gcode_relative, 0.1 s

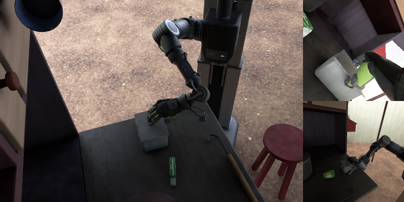R 577 -150 984, 10 -48 -87, 58 -68 44, 55, tips 17 14 113, 25 85 113, 6 85 114, -11 86 111, -28 84 97. Camera 1245 135 1877, -63 -29 -72, -35 94 -7

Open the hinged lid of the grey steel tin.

G91 G1 X-0.3 Y-0.7 Z7.1 A0.0 B0.0 C0.0 S54.3
